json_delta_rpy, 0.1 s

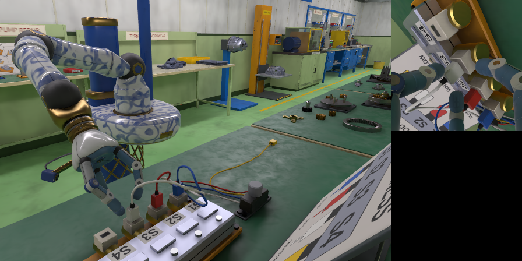R 601 -350 86, 76 7 -64, -39 85 -36, 39, tips 0 -25 147, 29 16 149, -21 12 146. Base. Camera 997 -547 376, -68 65 -34, 69 73 1

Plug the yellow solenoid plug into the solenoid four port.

{"arm": {"position": {"x": -12.9, "y": 3.1, "z": 8.8}, "rotation": {"roll": 0.2, "pitch": 0.3, "yaw": 0.0}, "grip": 0.23}}
